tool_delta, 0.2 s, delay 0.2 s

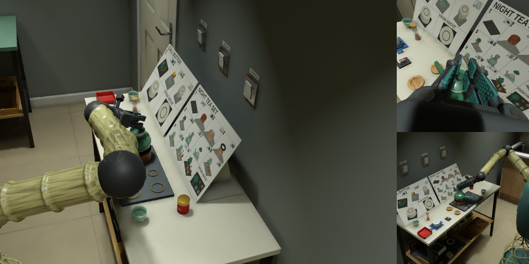R -173 899 1349, 52 53 67, 79 0 -61, 16. Base. Camera 1099, 4 57 82, 100 -7 0

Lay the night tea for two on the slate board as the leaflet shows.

R499500500500500500514
